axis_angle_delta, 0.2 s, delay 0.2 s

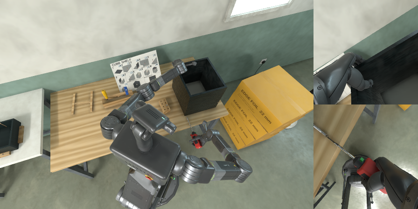R 315 -188 751, -54 69 -49, 41 -30 -86, 0, tips 19 38 119, 20 51 121, 6 31 98, -10 37 110, -24 47 100. L 749 125 1024, 28 -2 -96, -75 -63 -21, 47, tips 15 -16 124, 21 -78 126, 4 -78 125, -13 -79 121, -27 -80 109. Base. Camera -169 -157 2033, 45 25 -86, 46 -89 -2

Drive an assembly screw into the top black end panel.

right position: 0.1 0.0 -0.2; rotation: -0.75 -0.66 -0.02 0.4; thumb: 0.0 3.1 -1.5; index: -0.1 -1.7 -0.8; middle: 0.1 -0.8 -1.5; ring: 0.0 -0.2 -0.1; little: 0.5 -0.9 -0.6
left position: 0.0 0.0 0.0; rotation: -0.94 -0.32 -0.09 0.1; gripper: 4.7; thumb: 0.0 -0.1 0.0; index: 0.0 0.0 0.0; middle: 0.0 0.0 0.0; ring: 0.0 0.0 0.0; little: 0.0 0.0 0.0
